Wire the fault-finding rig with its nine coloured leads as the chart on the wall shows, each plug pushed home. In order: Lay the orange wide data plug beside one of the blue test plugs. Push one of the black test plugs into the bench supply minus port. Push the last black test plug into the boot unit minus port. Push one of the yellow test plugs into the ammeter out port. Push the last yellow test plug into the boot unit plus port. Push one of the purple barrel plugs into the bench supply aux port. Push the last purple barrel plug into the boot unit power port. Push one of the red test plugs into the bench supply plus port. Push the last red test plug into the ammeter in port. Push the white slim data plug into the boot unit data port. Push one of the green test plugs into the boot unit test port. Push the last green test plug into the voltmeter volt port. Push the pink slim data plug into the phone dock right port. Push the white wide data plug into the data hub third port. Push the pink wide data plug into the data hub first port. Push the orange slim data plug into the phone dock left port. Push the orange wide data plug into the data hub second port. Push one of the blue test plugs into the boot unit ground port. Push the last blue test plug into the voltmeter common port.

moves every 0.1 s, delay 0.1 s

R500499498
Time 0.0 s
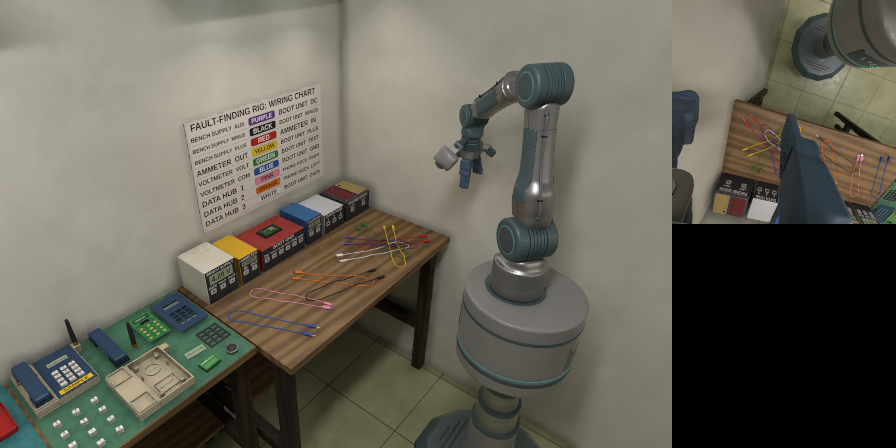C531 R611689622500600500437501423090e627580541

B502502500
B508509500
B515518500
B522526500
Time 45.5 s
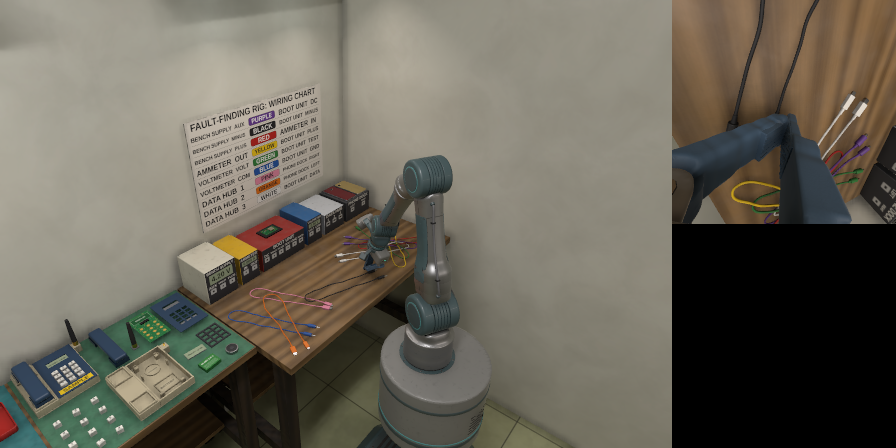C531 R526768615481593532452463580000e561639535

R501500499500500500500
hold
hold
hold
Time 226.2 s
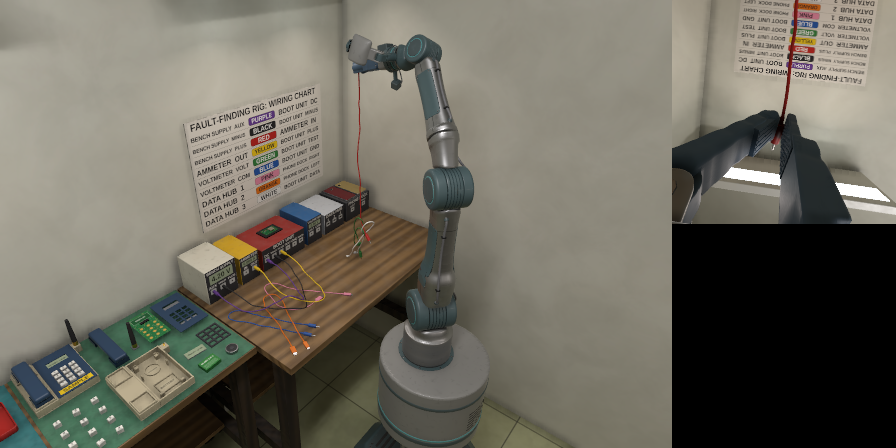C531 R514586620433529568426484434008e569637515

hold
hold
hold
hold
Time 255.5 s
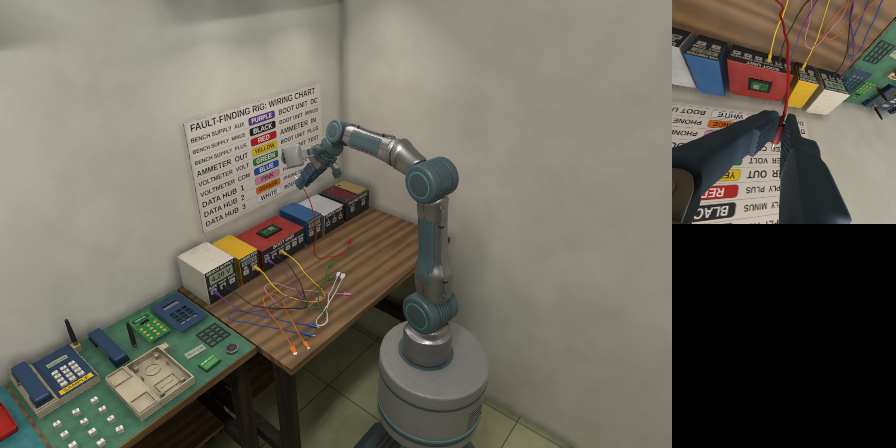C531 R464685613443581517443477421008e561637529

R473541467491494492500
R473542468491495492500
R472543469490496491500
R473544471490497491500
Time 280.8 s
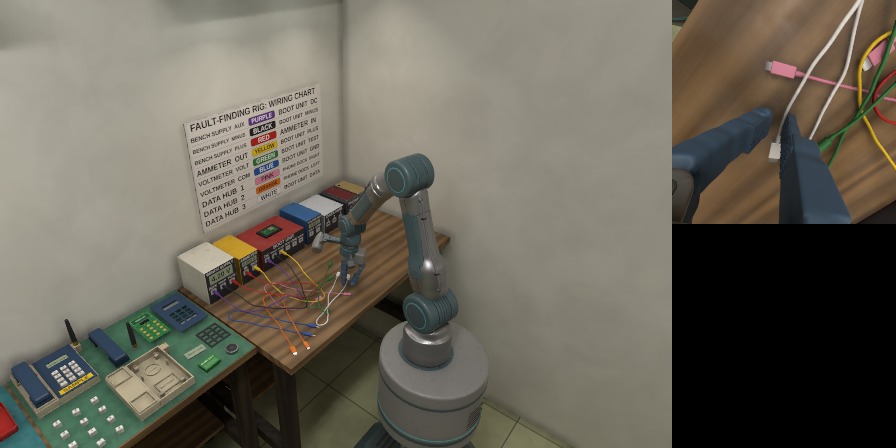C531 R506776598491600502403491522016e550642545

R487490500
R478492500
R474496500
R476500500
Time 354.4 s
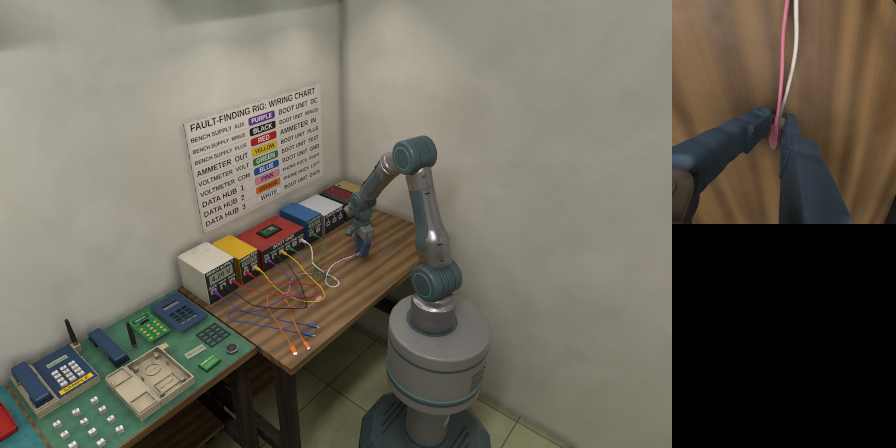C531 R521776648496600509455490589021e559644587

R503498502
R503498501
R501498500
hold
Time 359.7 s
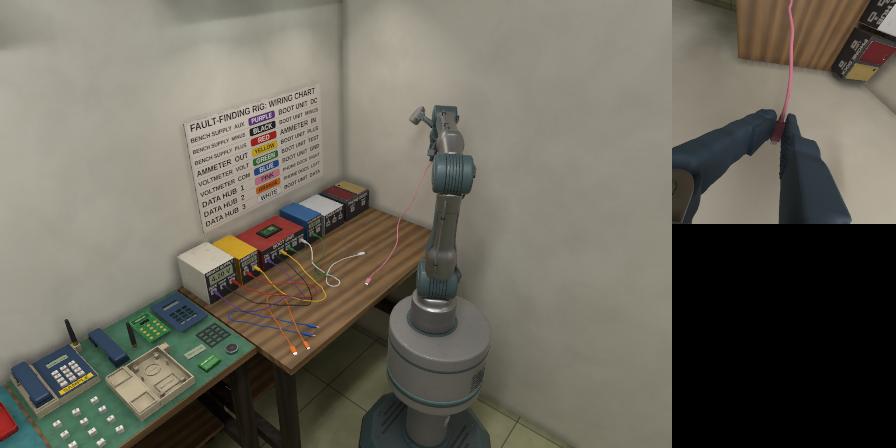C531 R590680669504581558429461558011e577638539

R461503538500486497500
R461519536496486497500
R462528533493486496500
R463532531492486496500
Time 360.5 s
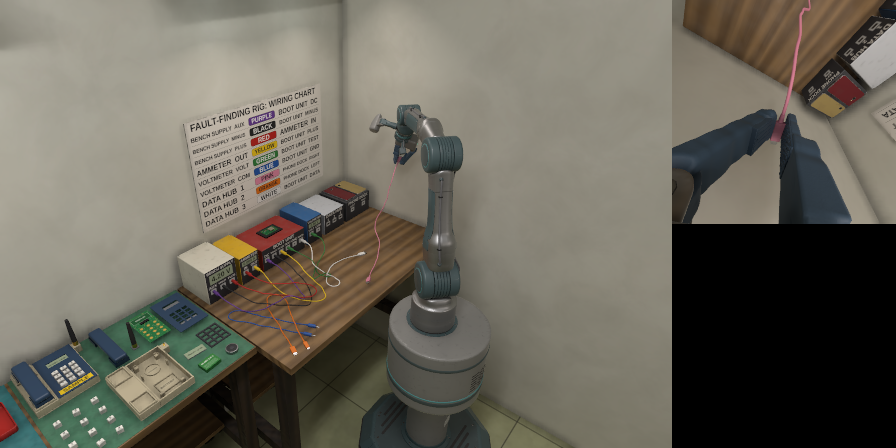C531 R557700700493591541406480529011e575640580

R473545520489484494500
R477548517488482494500
R483551515487479493500
R487553512487476493500
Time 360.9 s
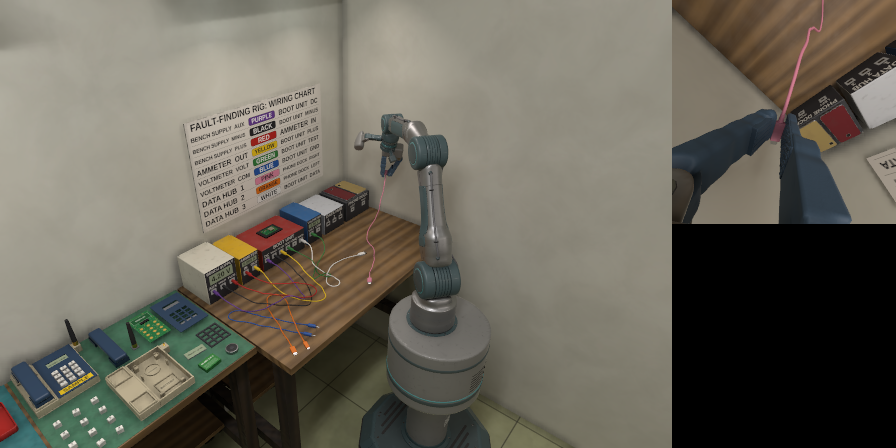C531 R548718707494597525401492509011e571646596

R492555510486471494500
R497554508486466496500
R501551507490463498500
R503545505494464501500
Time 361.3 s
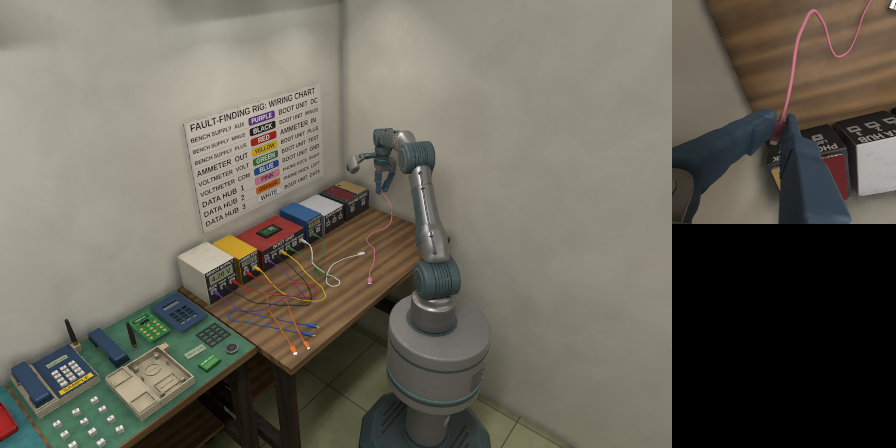C531 R545744713497600501409498458011e566662621

R504532503497471502500
R504520503499480501500
R501509501500490501500
hold
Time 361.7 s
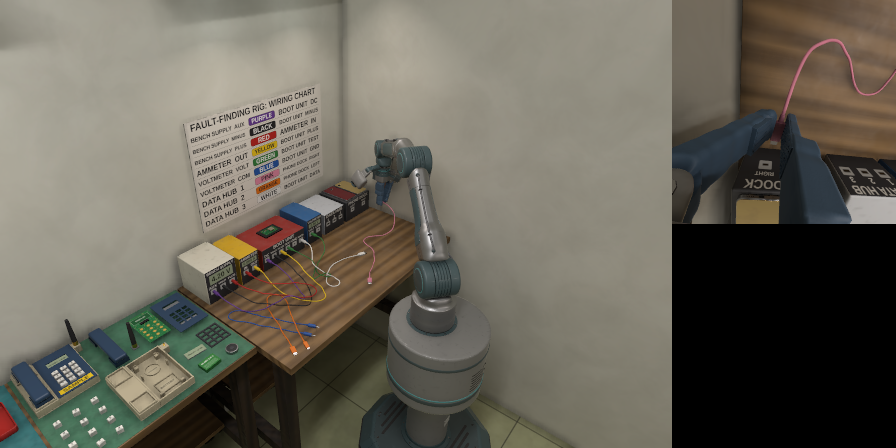C531 R546755714496600496427494432011e566666626

R500498499501500500500
hold
hold
hold
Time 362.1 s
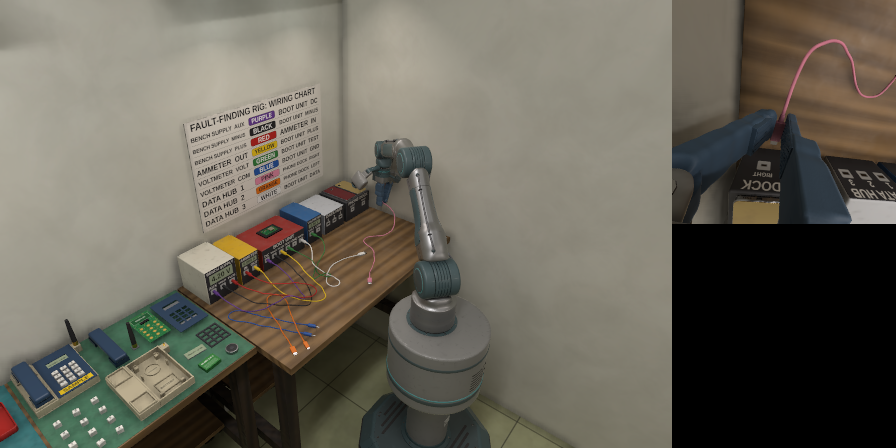C531 R546755714496600497427495432011e566667626

hold
R500498498
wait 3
R495485506500498499494
R489478514500497499494
R484505519501494499494
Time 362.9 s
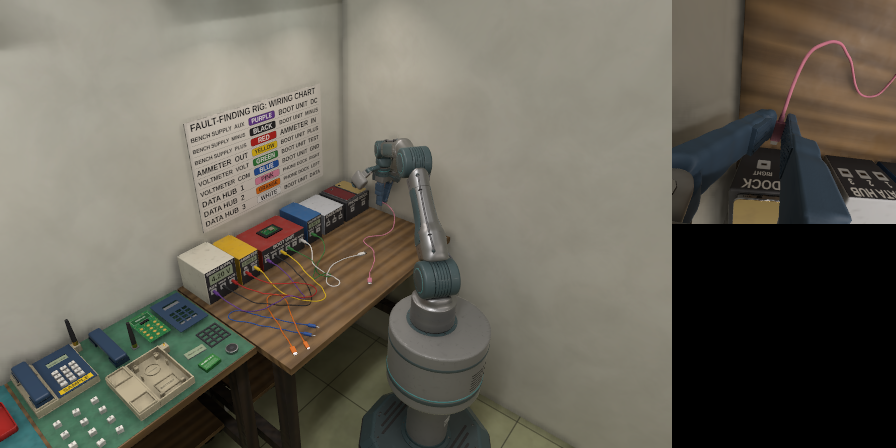C531 R545753715496600497428495431011e566667627

R482540520501492499500
R481545519501494499500
R482529516
R489511508502499500500
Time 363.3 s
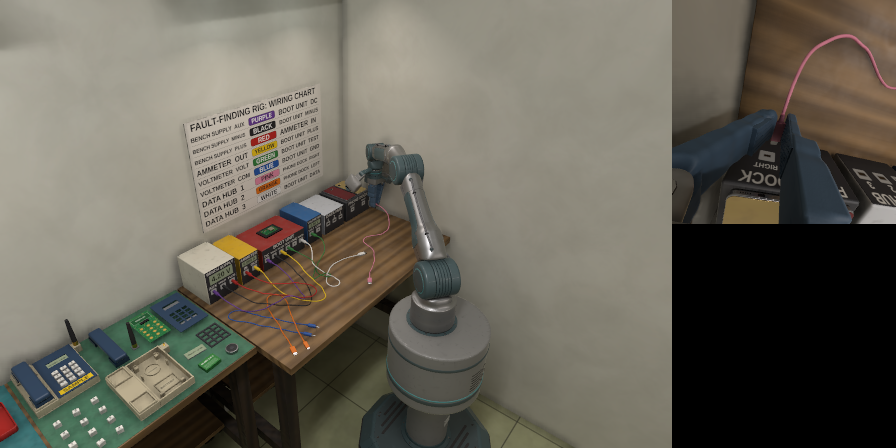C531 R538763724498600497434496425011e561679636

R496503502
hold
hold
hold
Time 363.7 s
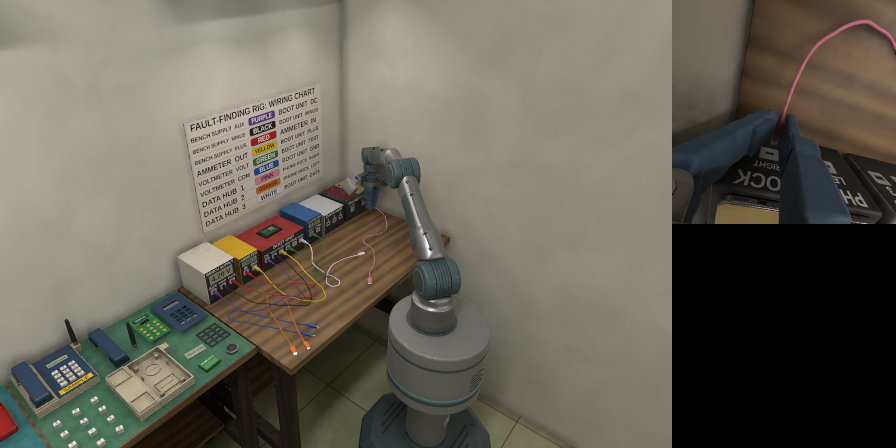C531 R535766727498600498435498424011e559682638

hold
R499499499500500501500
R498499501501500502500
R496498503502500503500
R496498503502500503500
R496498503
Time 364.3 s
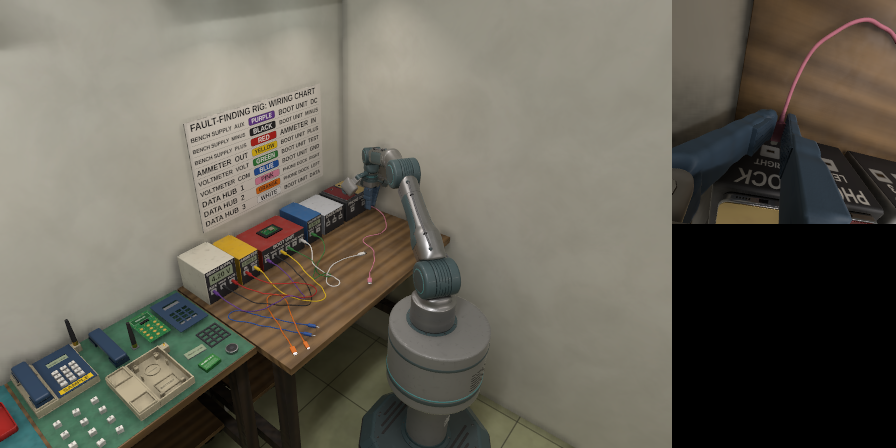C531 R534766728496600499435497424011e559682638

R496499502
R496499502
R496499501
R496499502
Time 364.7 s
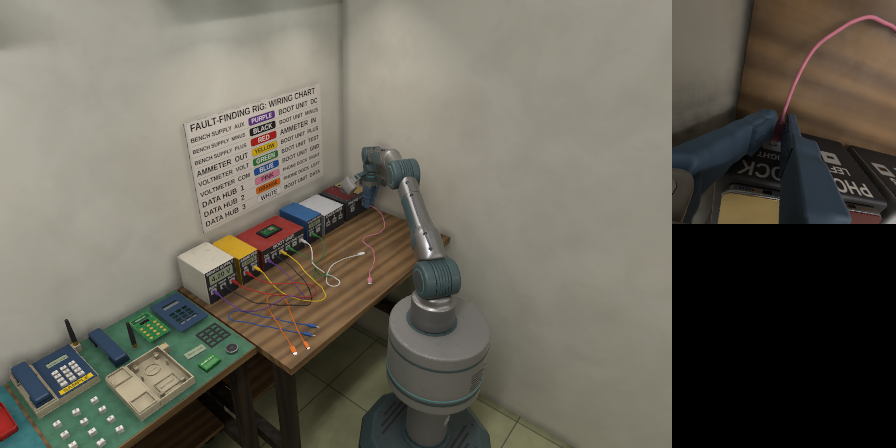C531 R532766729494600500435496424011e559684639

R495499502
R494500503
R493500504
R500499499500500500500
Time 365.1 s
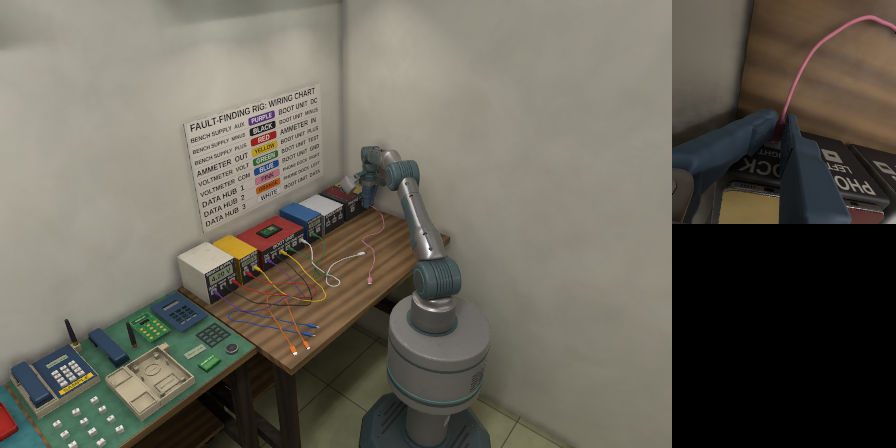C531 R532766730495600500435496424011e558686640

R500499499501500500500
hold
hold
hold
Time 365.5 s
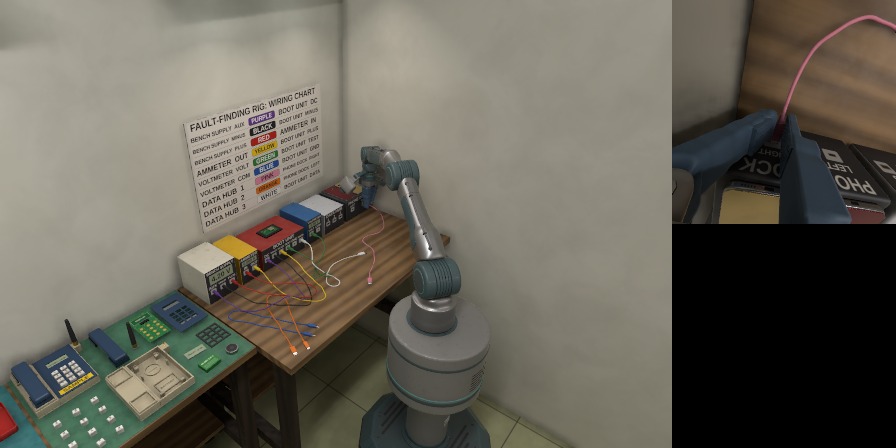C531 R532766730495600500435496424011e558685640

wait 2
R498500500501499500500
R496500501
R494500502501499501500
R492500504
R492500505
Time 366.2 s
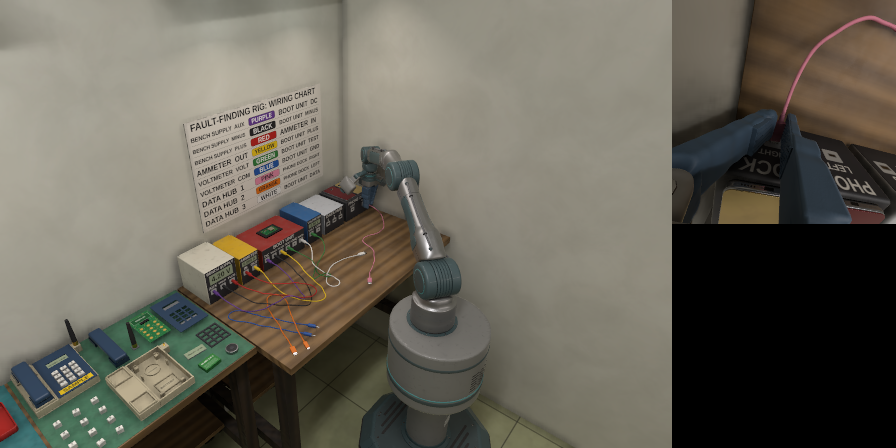C531 R532766730494600500435496424011e558685640

hold
R494500503
hold
hold
R498500499
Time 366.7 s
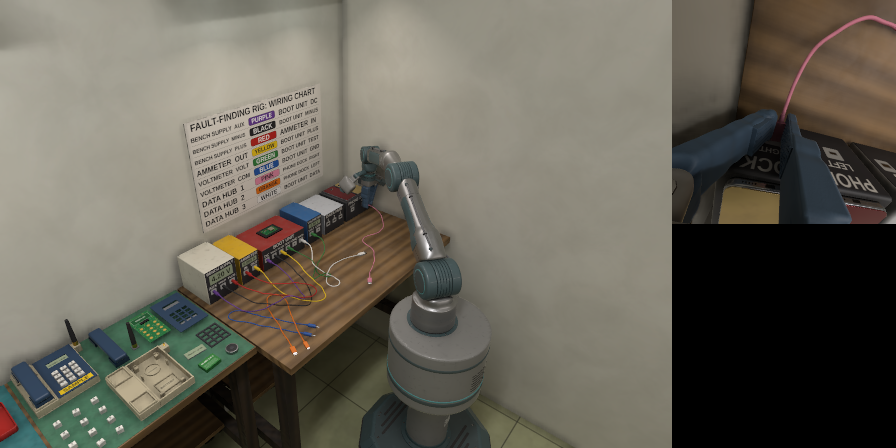C531 R531766731494600500435496424010e558687641

R502500496
R503500495
hold
hold
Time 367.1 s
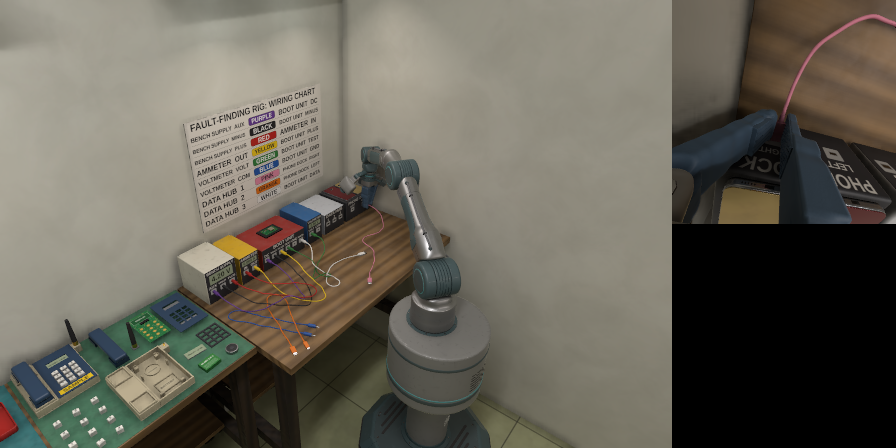C531 R531766731493600502436497424011e558684639

R500499497
R499499498
hold
hold
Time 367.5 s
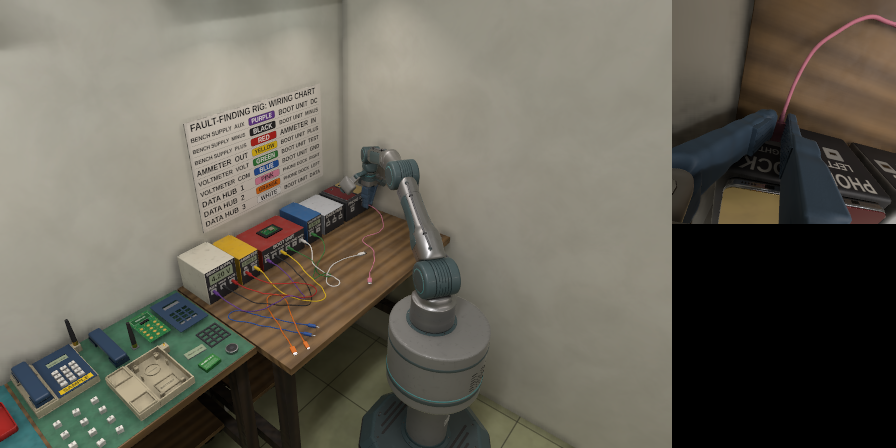C531 R531766731493600501436497424011e558684639

R501499497
hold
R502499496
hold
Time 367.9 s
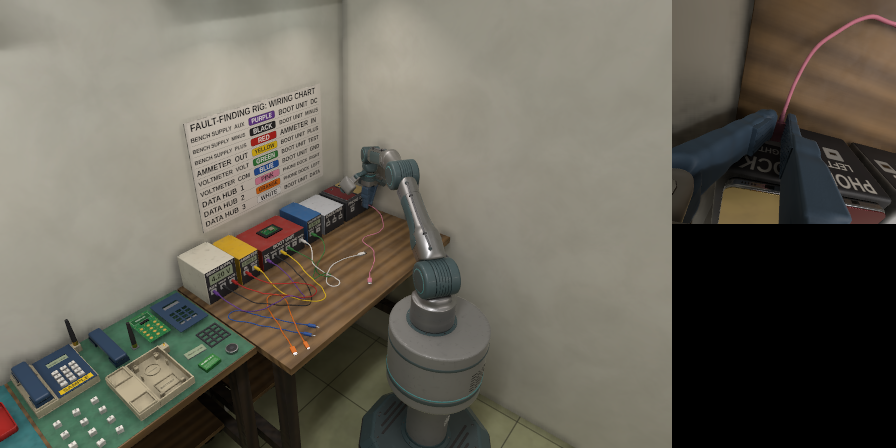C531 R531766731493600501436497424011e558684639

hold
R500500497500499500515
R499500498500499500509
hold
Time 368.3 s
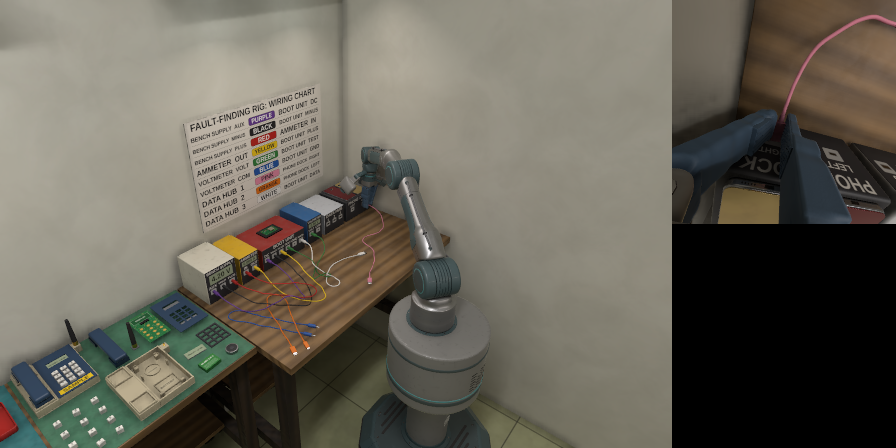C531 R531766730493600501436497423015e559684639

R498498498501500500500
hold
hold
hold
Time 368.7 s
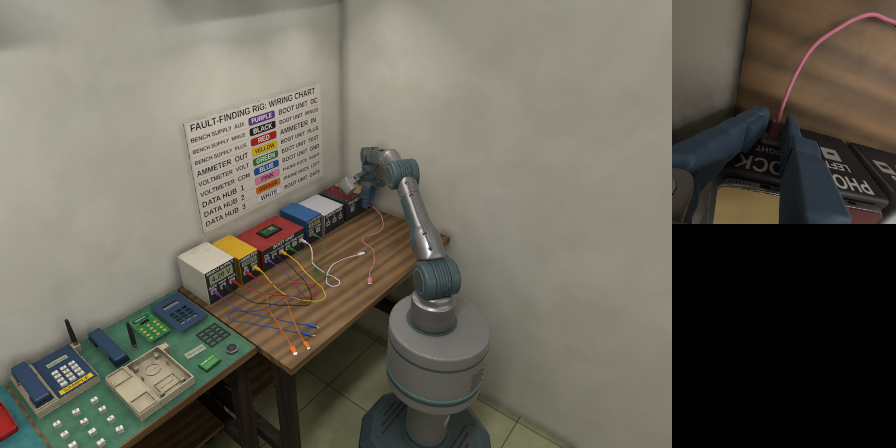C531 R530766730493600502436497423020e558683639

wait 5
R501499498
hold
hold
R500498498
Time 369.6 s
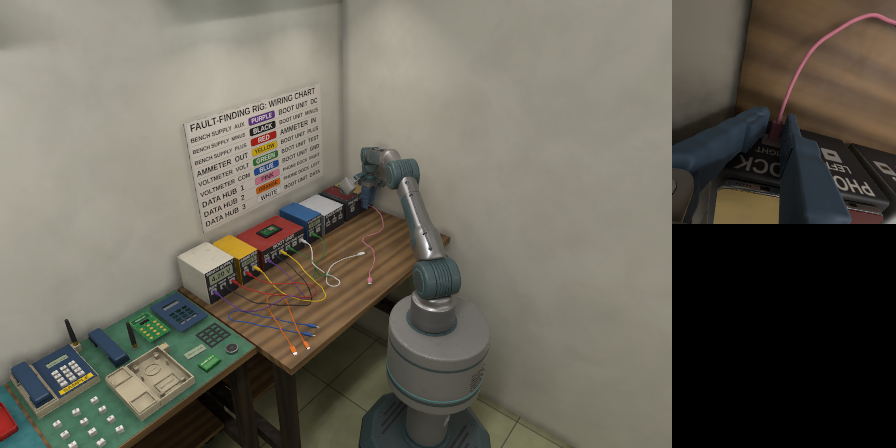C531 R530766730493600502436497423020e558683639

hold
R501490497500500500512
R503475494
R502462481499506501500
R499458462498516502500
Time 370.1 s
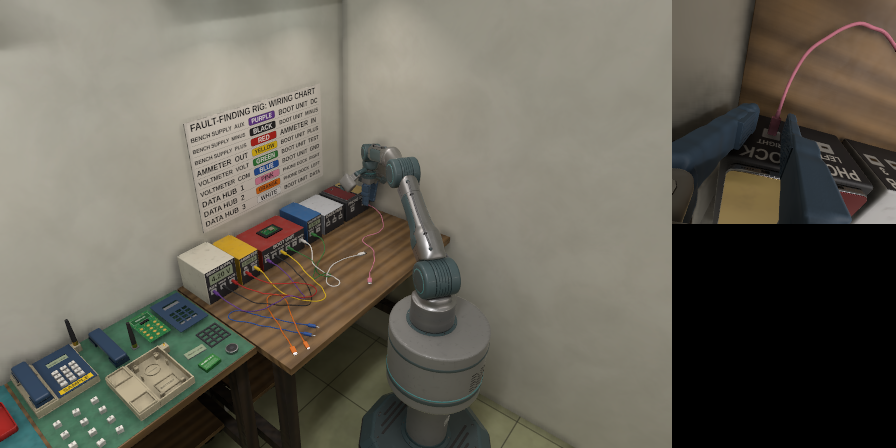C531 R531758727492600502434496425032e559678635

R495464448497527502500
R492476442496536503500
R491488442495542505500
R491495444496544506500
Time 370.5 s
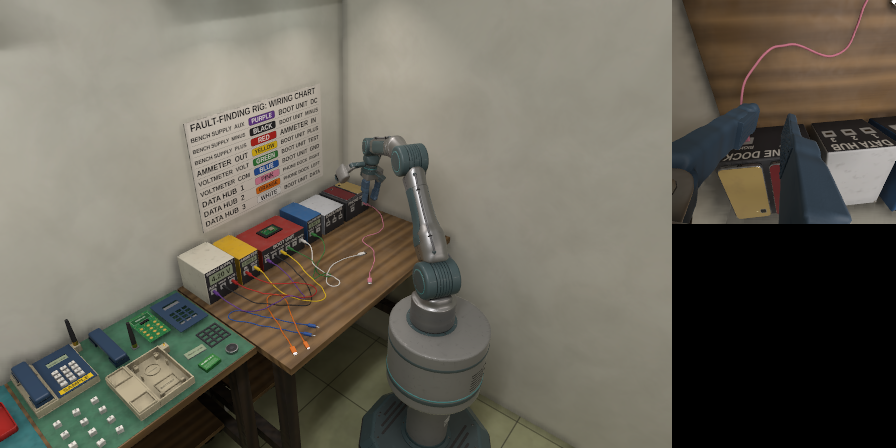C531 R529748707489599502409491459032e561662620

R491497444497544506500
R491498445498543507500
R492498445499543507500
R492498446500544507500
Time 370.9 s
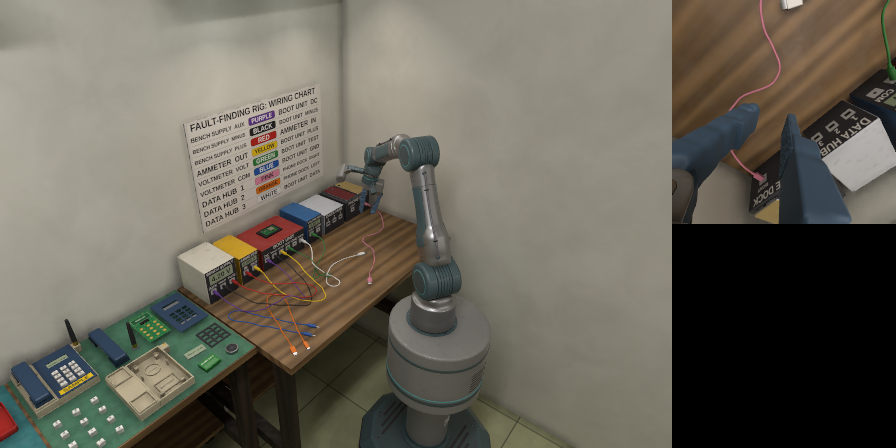C531 R524747681481598510407479530032e566645593

R492502447501543506500
R493509448502541505500
R494518450502537504500
R494531451502530503500
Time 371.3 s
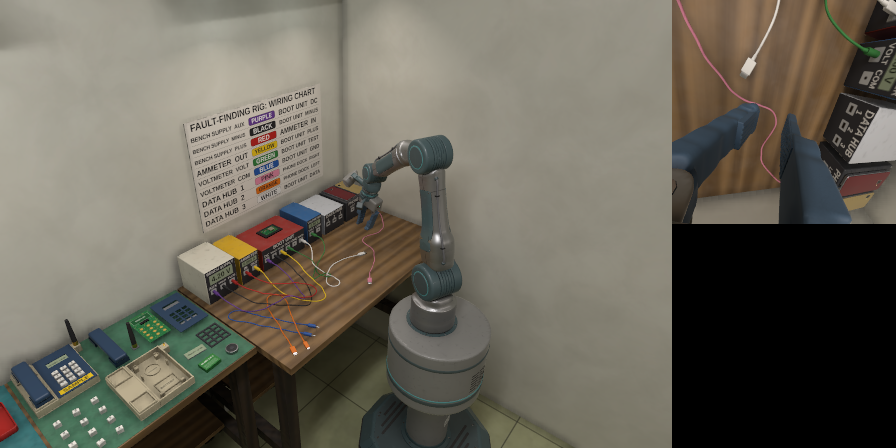C531 R522750661482596523438471573032e569640577

R495538458502521502500
R497536473501510501500
R499526487
R500513496499501500500
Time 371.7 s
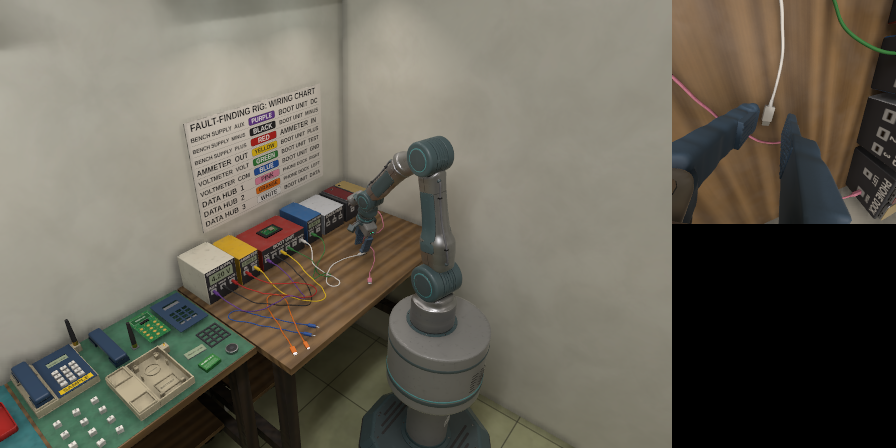C531 R520766647486595529459467585032e568639572

hold
hold
hold
R500499499
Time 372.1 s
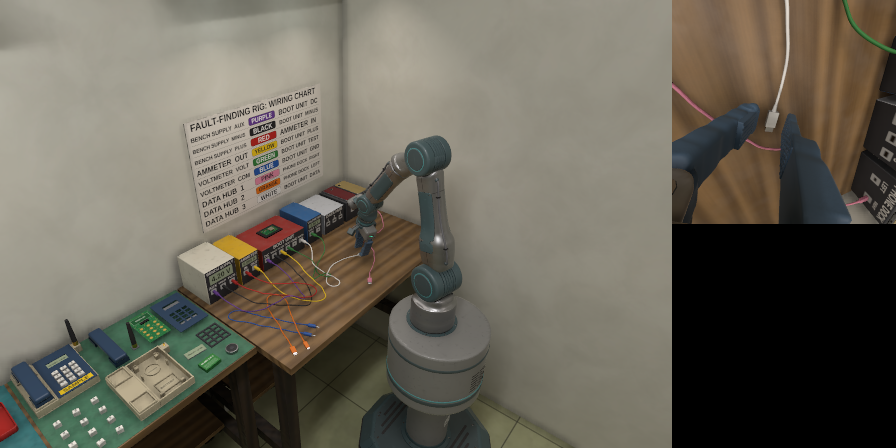C531 R520767647486595529459468586032e567639573

R500501499500499500485
R500506499
R501511500500499500500
R501513500
R501512499
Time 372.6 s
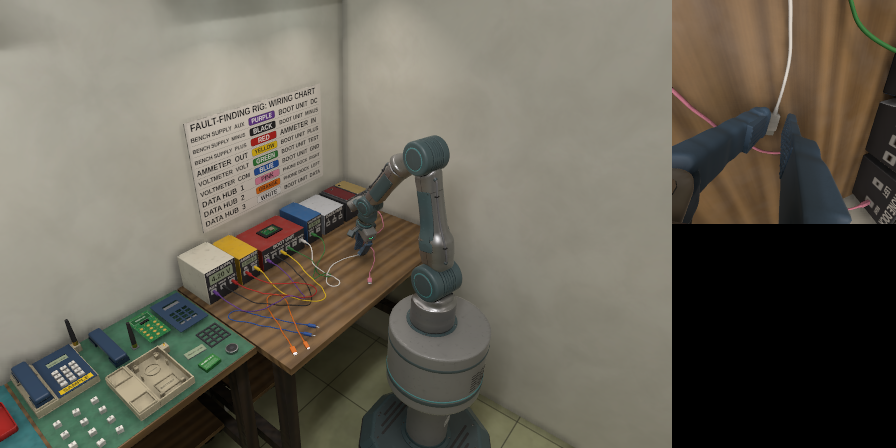C531 R519770647486595529458468585017e565640576

R500509499
R500507499
R500505499
R501504499
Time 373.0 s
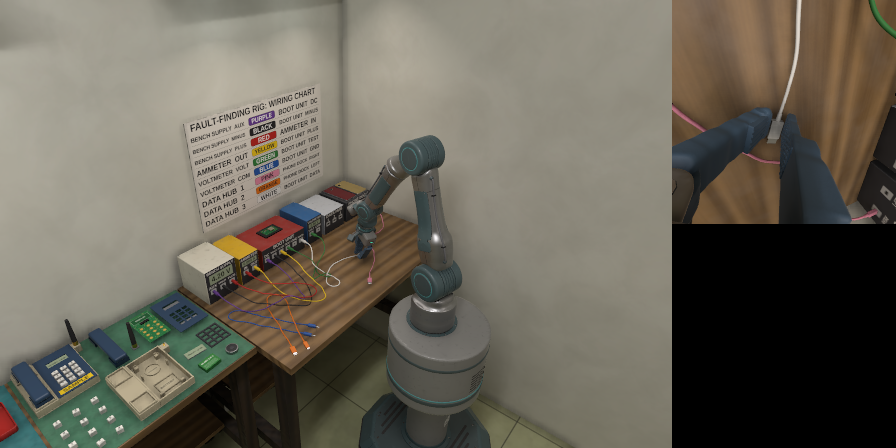C531 R519775647486595529458468585017e563641579

hold
R500502500500500500496
hold
hold
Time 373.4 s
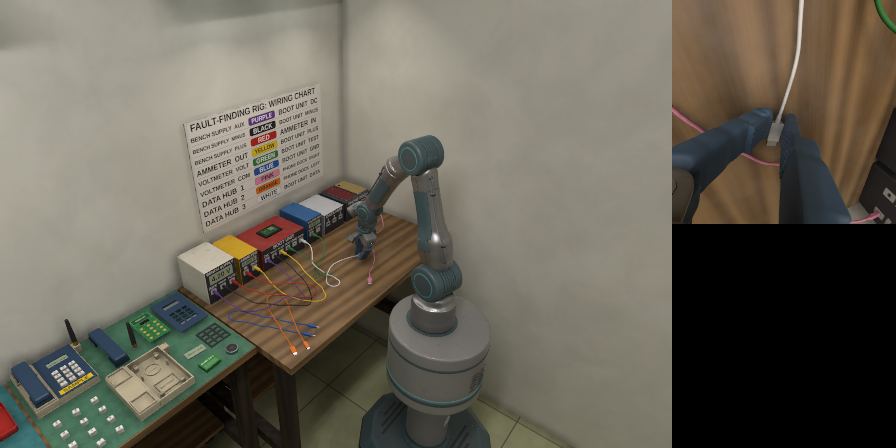C531 R520776646486595528458469585015e562641580

hold
hold
hold
R500485501500498501493
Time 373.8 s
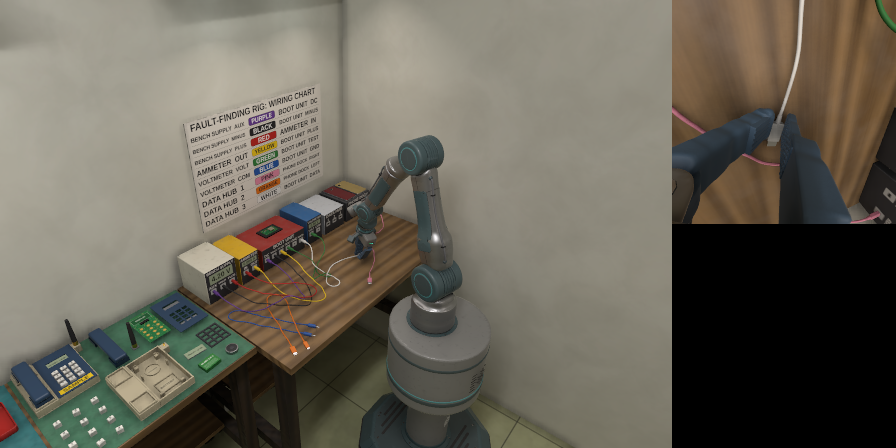C531 R519776646486595528458468585014e562641580

R500469504500496501493
R499465511501487501493
R497473519501477500500
R496479524500472500500
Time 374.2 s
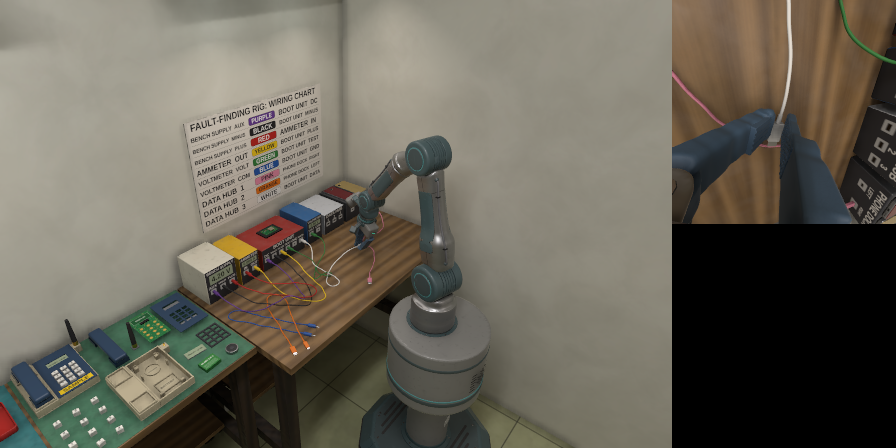C531 R519764651481595526443468575013e567639575

R495484525500468501500
R496489525501464502500
R496492527501460502500
R496493529501457502500
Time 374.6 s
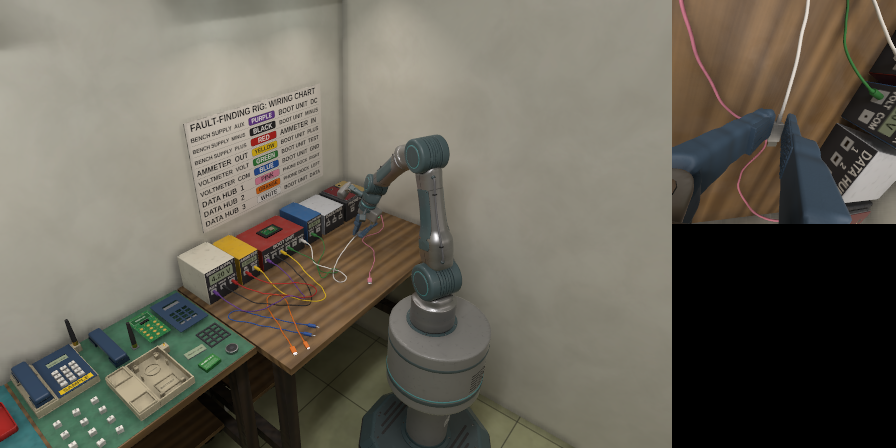C531 R517759662469594513413467537013e567642585

R496494530501456502500
R497496530501455502500
R497498530500455501500
R497499530500455501500
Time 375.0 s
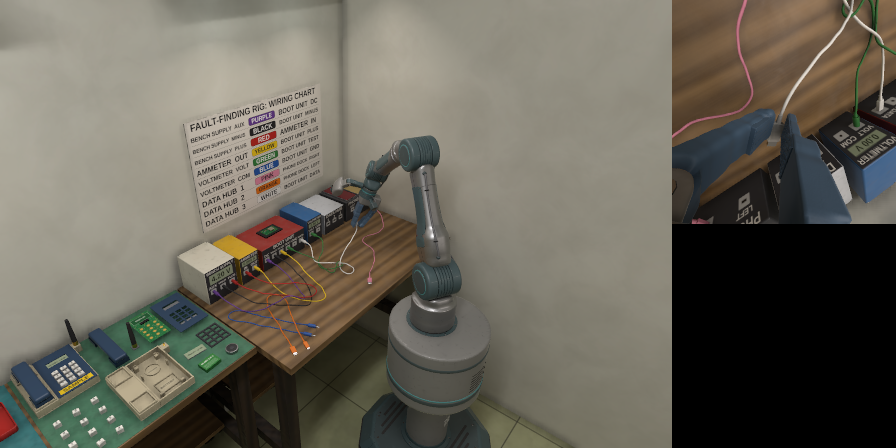C531 R515757676466594491409465475013e563650604

R493504533500457501500
R489509536500460501500
R485514532500471500500
R483516523500486500500
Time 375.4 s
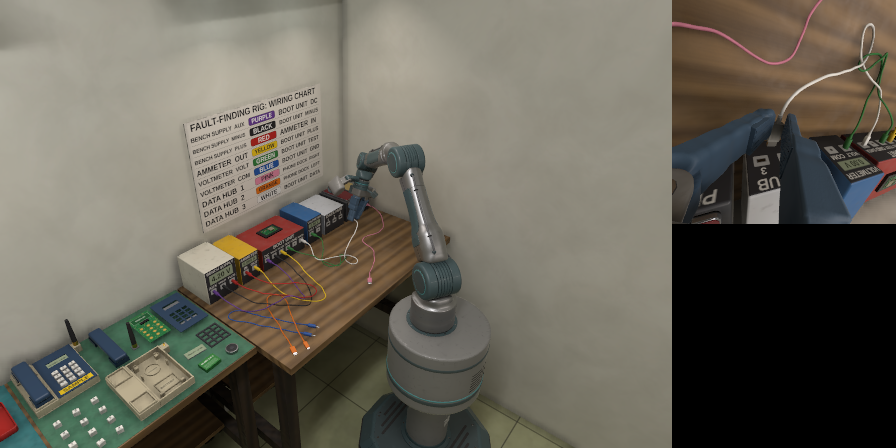C531 R511761691476593473437464431013e556667624

R488511512501496500500
R495504504
R499499500501500501500
hold
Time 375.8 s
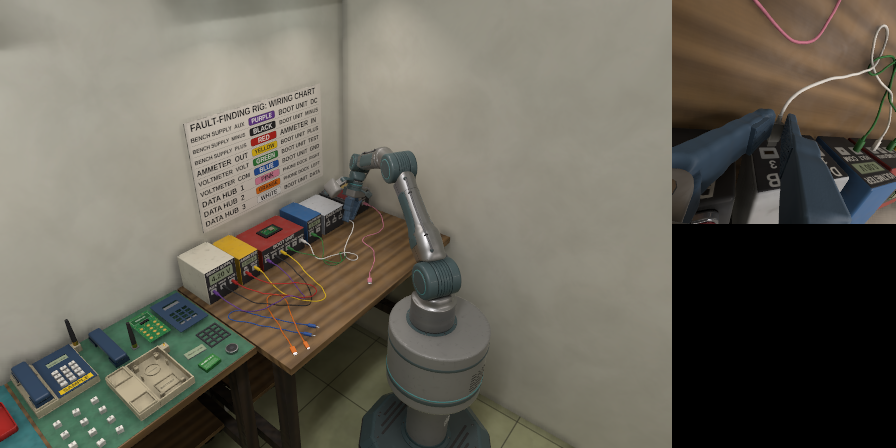C531 R508764694476593473440464429013e553672628

hold
R500498499497500502500
R499497499493500506500
R499497500491500508500
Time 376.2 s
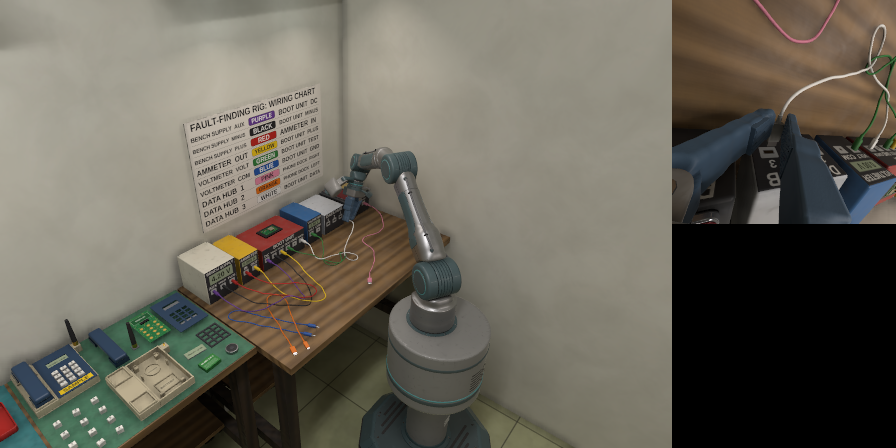C531 R508764695473591469441458431013e554674630

R499497500491501509500
R499497499494501507500
R500498498497500503500
hold
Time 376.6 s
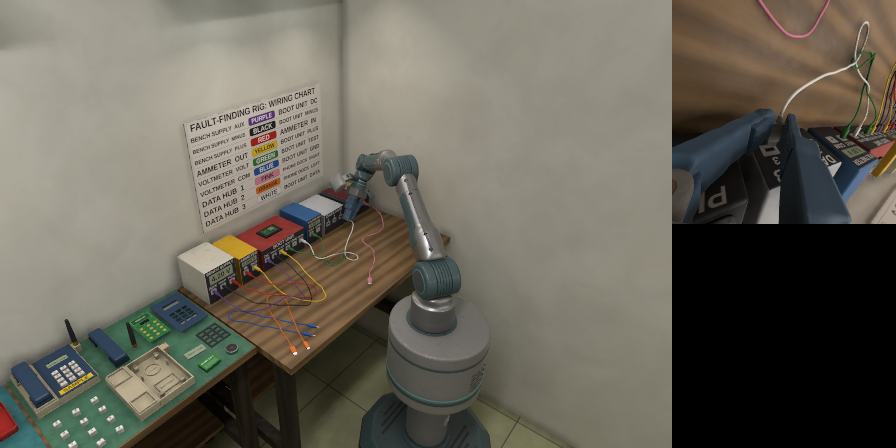C531 R507763695465585461445447435013e556678634

hold
R500498499
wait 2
R499499499
R498499500
R497499502
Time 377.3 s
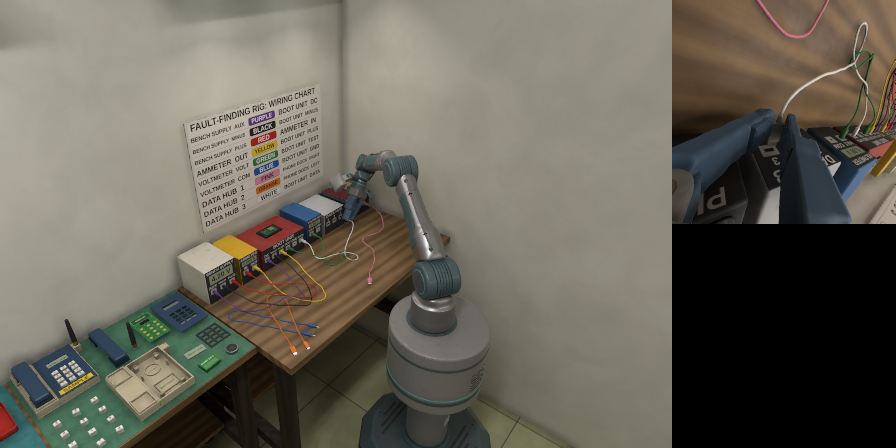C531 R507763695465585460445447435013e556679635

R497498502
R496498502
R496498502
R496499503500500500495
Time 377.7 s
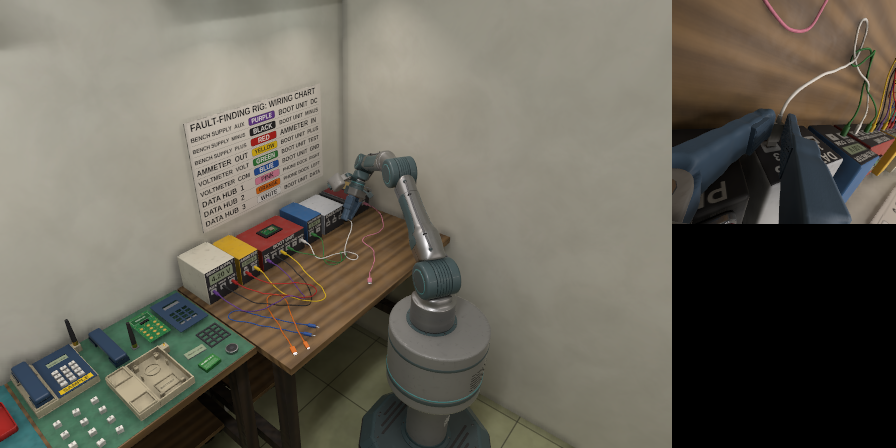C531 R506763696465585460445447436003e555681636

R495500503500500500495
R500498499
hold
hold
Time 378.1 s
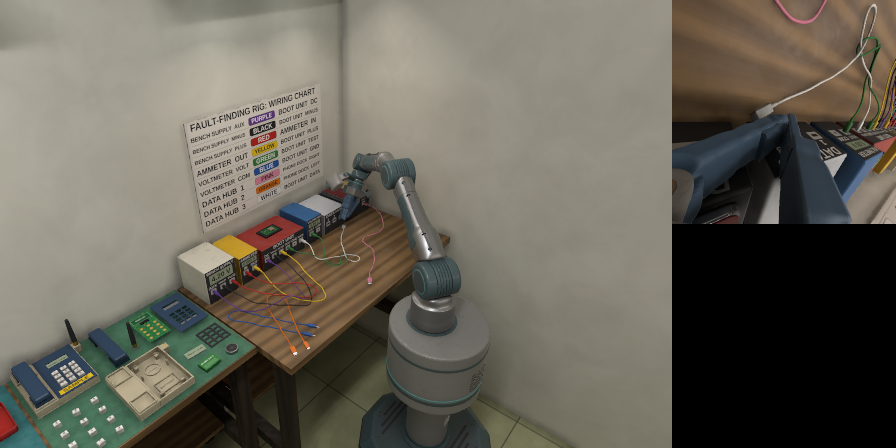C531 R504763697465585460445447436000e555681636

hold
hold
R500499498500500500523
hold
hold
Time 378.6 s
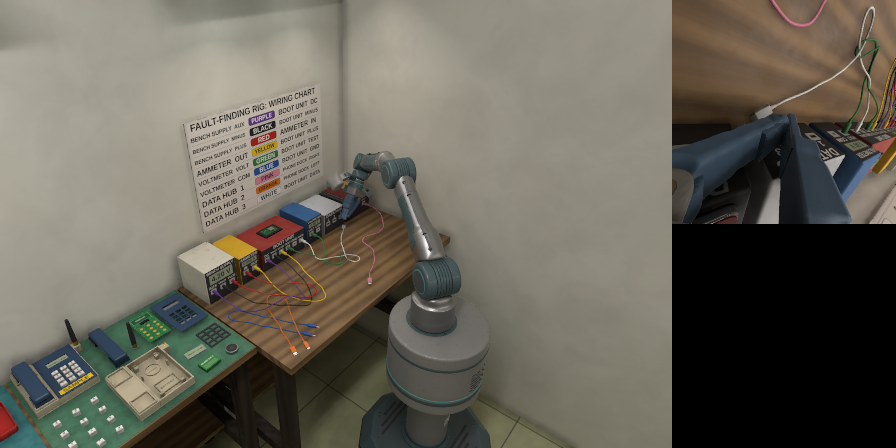C531 R505763697465585460445447436000e555681636

hold
hold
R501498498
R502498497
